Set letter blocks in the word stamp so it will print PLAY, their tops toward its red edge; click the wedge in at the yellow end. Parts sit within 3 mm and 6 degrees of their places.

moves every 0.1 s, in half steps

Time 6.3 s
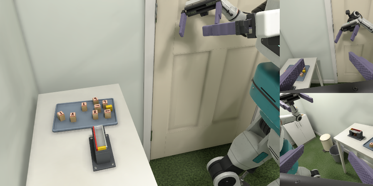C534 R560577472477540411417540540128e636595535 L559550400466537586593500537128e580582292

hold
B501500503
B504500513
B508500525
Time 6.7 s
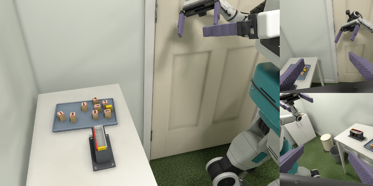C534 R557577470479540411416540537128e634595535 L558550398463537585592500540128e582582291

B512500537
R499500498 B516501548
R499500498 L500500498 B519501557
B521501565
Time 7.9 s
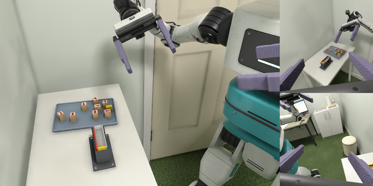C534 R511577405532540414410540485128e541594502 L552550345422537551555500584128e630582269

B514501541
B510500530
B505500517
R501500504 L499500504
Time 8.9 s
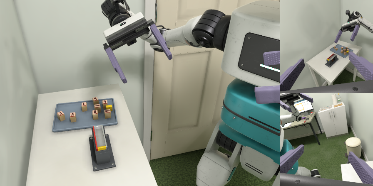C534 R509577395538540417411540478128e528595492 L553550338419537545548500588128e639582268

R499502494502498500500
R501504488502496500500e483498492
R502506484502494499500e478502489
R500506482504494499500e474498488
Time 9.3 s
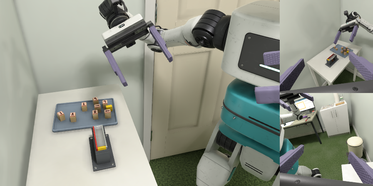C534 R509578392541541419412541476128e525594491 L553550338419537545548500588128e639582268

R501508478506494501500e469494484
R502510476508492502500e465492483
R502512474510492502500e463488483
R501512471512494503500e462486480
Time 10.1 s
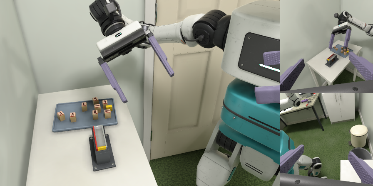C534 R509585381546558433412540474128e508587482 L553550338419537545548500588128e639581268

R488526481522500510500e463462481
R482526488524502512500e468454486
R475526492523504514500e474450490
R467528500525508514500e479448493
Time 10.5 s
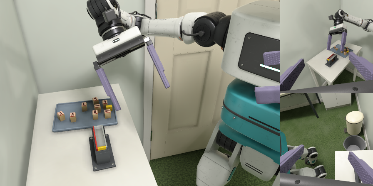C534 R504591378539574445408536483128e501576479 L553550338419537545548500588128e639582268

R459528509527512515500e486444499
R453528517527516517500e493444502
R446524528527520517500e498444508
R439522541527522517500e511446513
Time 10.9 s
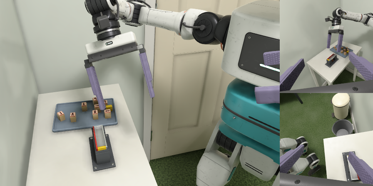C534 R493596383523588458403526502128e499563479 L553550338419537545548500588128e639582268

R432518550524526518500e516442518
R432516560523530516500e524444520
R431508572521532515500e531456526
R433508582519534515500e537462527
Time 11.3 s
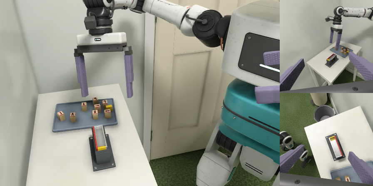C534 R478599397503595470405512528128e504552484 L553550338419537545548500588128e639582268

R435508589517536514500e542464529
R442506595516538512500e544474529
R451506599514538510500e548484532
R461508600511538507500e548492530
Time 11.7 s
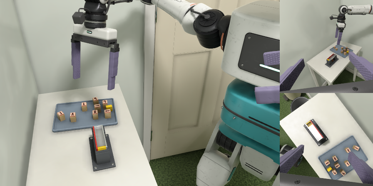C534 R466601418488598482416500555128e515546491 L553550338419537545548500587128e639582268

R470510600509536506500e547500528
R476514597507534504500e547506528
R486518591504534501500e547508526
R494520585502532500500e546514523
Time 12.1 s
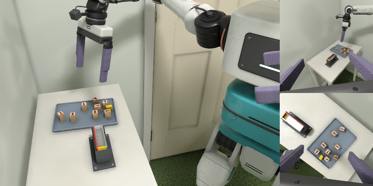C534 R461604439482598489434497575128e526546498 L553550338419537545548500587128e639582268

R498522576502530500500e540518520
R502524566500526500500e539518518
R506526559500524498500e534518514
R510526552499520498500e530520511
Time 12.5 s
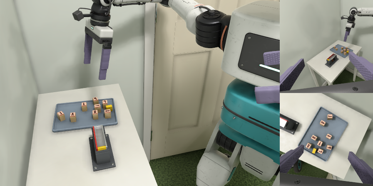C534 R462610453481598492450497586128e535551502 L553550338419537545548500588128e639582268

R511524542499518498500e528520511
R509522533499514498500e519516507
R508518525499510498500e517516506
R506514518499508498500e510508502
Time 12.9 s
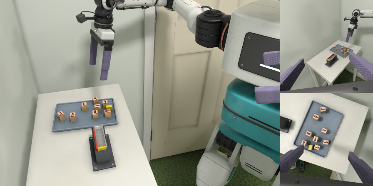C534 R464614460482598492458500591128e540555504 L553550338419537545548500588128e639582268

R505510512500506498500e506504501
R503504505e502502500
Re500500500
R500500500500500500500
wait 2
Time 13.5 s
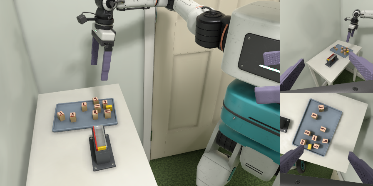C534 R464615461483598492460500592128e541555504 L553550338419537545548500588128e638582268

R493530496500500500460
R484560490500502500460
R479576485500502500460
R479580485e471508493
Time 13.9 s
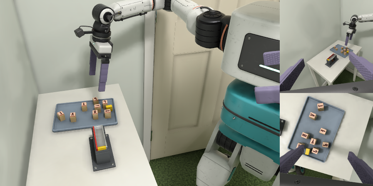C534 R461628459483598493461500592115e537555503 L553550338419537545548500588128e638582268

R482570488500500502460e477512494
R486554490500500502460e483508496
R493530494500500502460
R499508498500500500470
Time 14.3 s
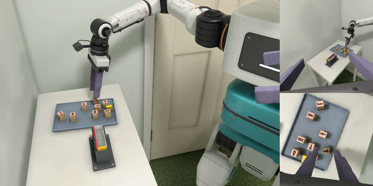C534 R458638457482598493461500592037e532557502 L553550338419537545548500588128e639582268

hold
hold
R498524500
R498546500500502502500
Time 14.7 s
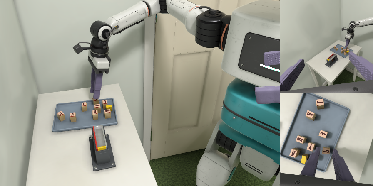C534 R458642457483598493461500592036e532557501 L553550338419537545548500588128e639582268

R498544500
R500532500
R500516500
R500506500
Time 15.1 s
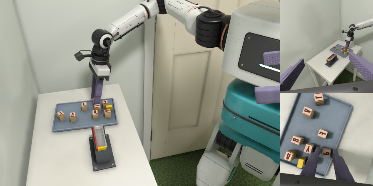C534 R458648457482598492462500592036e530557501 L553550338419537545548500588128e639582268

R500500500
R500500500500500500464
hold
hold
hold
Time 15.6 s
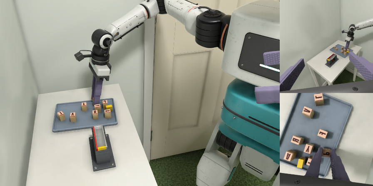C534 R458648457482598493462500592023e530557501 L553550338419537545548500588128e639582268

hold
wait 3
R500464500
R500432498500496500500e517504506
R503428497500484498500
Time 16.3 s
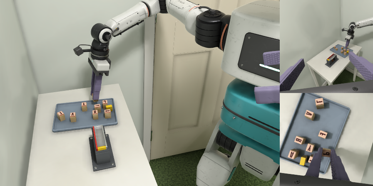C534 R458640457482598492461500592023e532557502 L553550338419537545548500588128e639582268

R502436490500470500500
R505446479500464500500
R506452466500462500500
R507462454500462500500
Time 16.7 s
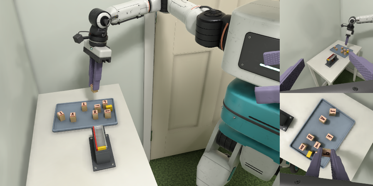C534 R459627452484598488439500579023e532557502 L553550338419537545548500588128e639582268

R509472447500462500500
R510482443500462500500e470512489
R512490441500464498500
R513494439500464500500
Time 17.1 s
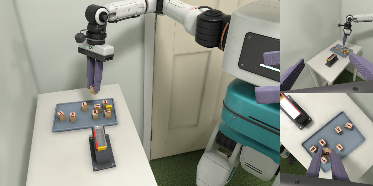C534 R461623442488598485421500561023e526558499 L553550338419537545548500588128e639582268

R513498439498462500500
R511500439498462500500
R510502441500464500500
R513502439500464500500
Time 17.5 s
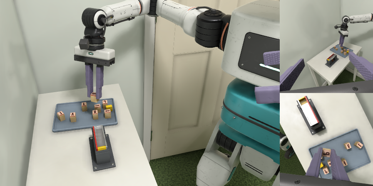C534 R464623427493598482406500533023e518558495 L553550338419537545548500588128e639582268

R513500439498462500500
R513502439498462500500
R510504441500464500500
R511504439500464500500
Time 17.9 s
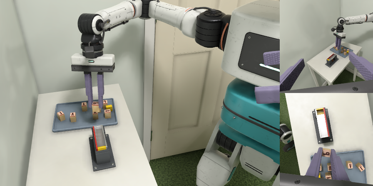C534 R467623413499598480400500505023e509559489 L553550338419537545548500588128e639582268

R511504439500464500500
R512506443500464500500
R510506451498468500500
R507504471498482500500
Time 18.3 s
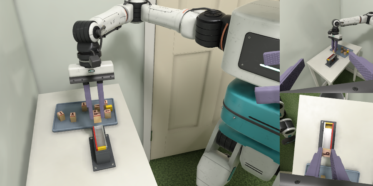C534 R470624401505598481402500478023e501561481 L553550338419537545548500588128e639582268

R502502490
hold
R500500500500500500500
R500502500
R498512501
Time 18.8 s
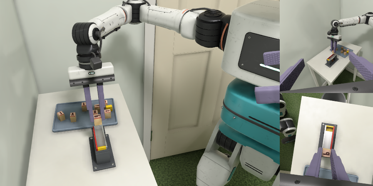C534 R470625399505598481403500476023e500561480 L553550338419537545548500588128e639582268

R495524503502500500500
R497524503
R500520502
R500516500500500502500
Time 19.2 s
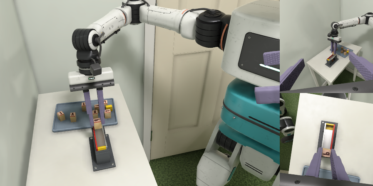C534 R469630400505598482403500475023e500561480 L553550338419537545548500588128e639582268

R500514500
R500514502
R500514502
R500512502
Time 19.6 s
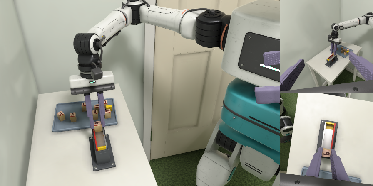C534 R469633400504598481403500475023e500561480 L553550338419537545548500588128e639582268

R500510502
hold
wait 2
R500504500500500500511
hold
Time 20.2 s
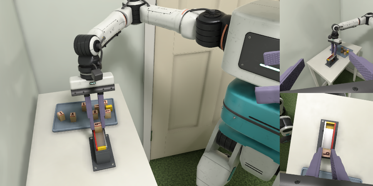C534 R469634400504598481403500475023e500561480 L553550338419537545548500588128e639582268

hold
hold
hold
hold
hold
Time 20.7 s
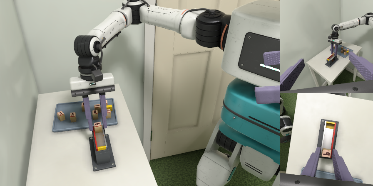C534 R469634400504598481403500475034e500561480 L553550338419537545548500588128e639582268

hold
R498472501500504500500
R493446504498508500500
R480446516496520499500
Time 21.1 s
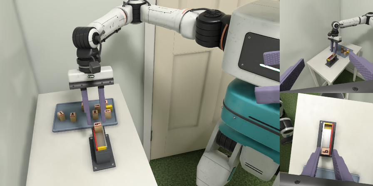C534 R468627401504598480402499480034e501561481 L553550338419537545548500588128e639582268

R467460527494530499500
R457476535492534498500
R449490539492536500500
R447496539492536500500
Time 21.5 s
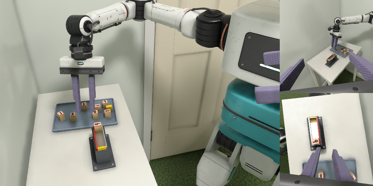C534 R458622409498596474400500507034e505559485 L553550338419537545548500588128e639582268

R447500539494534501500e517502516
R447508539493534502500e515504516
R450514537493536502500e515502514
R452518538493536502500e514500512
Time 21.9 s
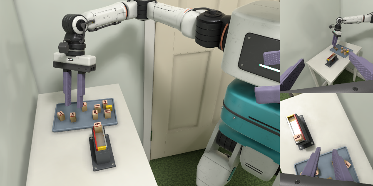C534 R447624417490595470406500533034e508560488 L553550338419537545548500588128e639582268

R452524538493536504500
R452530536493534504500
R455532534495534505500
R455532534495536505500
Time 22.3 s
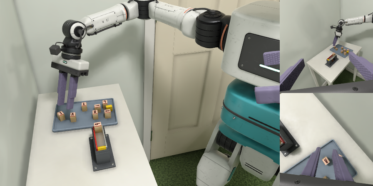C534 R436631425479593469418500557034e510559490 L553550338419537545548500588128e639582268

R457532535495536505500
R457530533494534507500
R459528531494532507500
R475518519497520503500
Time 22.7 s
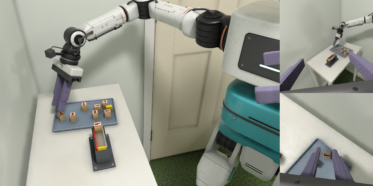C534 R427637432468591472434501576034e511559490 L553550338419537545548500588128e639582268

hold
hold
hold
hold
R500524500
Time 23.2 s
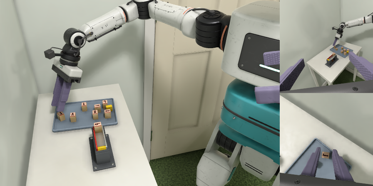C534 R427637432468591472435500576034e510559490 L553550338419537545548500588128e639582268

R500546502
R500546500
R500534502
R500518500
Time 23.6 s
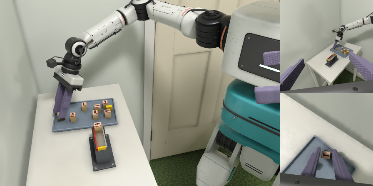C534 R427646432468591472435500576034e508560488 L553550338419537545548500588128e639582268

hold
hold
R500500500500500500466
hold
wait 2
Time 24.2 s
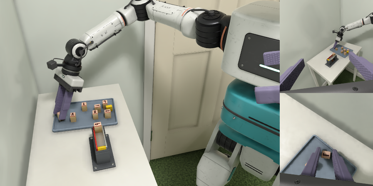C534 R427647432468591472435500576034e508560488 L553550338419537545548500588128e639582268

hold
hold
hold
hold
R500466500
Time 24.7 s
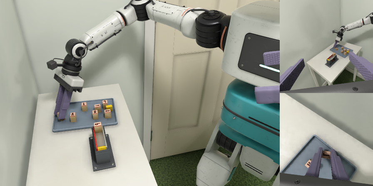C534 R427647432468591472435500576023e508560488 L553550338419537545548500588128e639582268

R500432498500498500500
R507420496500484500500e515502514
R513424489500470500500
R526436477500464500500
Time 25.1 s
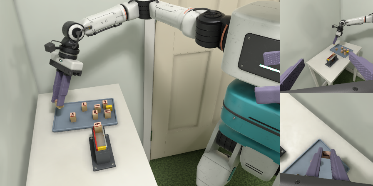C534 R429630430472591468424500565023e511560491 L553550338419537545548500588128e639582268

R539448466500462500500
R548462456500462500500
R553476449500462500500
R558490448500464498500
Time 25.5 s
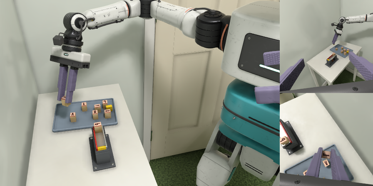C534 R440622421482591462409499541023e513559491 L553550338419537545548500588128e638582268

R560496449499464498500
R560500447498462500500
R558502446500462500500
R558502446500464498500
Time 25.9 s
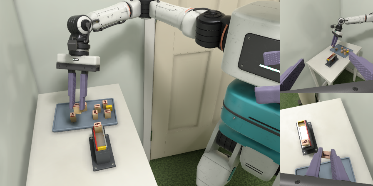C534 R453622409494591458401499514023e511559491 L553550338419537545548500588128e638582268

R558502448500464498500
R560504449498462500500
R558506448498462500500
R553508453500466500500
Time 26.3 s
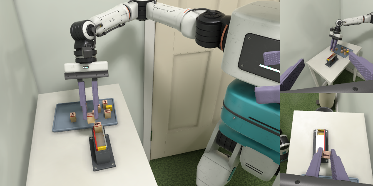C534 R466623398506591458401500485023e507560487 L553550338419537545548500588128e638582268

R544506461500472500500
R526504477499484498500
R508502494
R500502500500500500500
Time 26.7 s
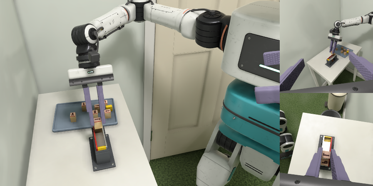C534 R471624394511590458403500475023e504560485 L553550338419537545548500588128e638582268

R500500500
hold
R500502500
R500512500
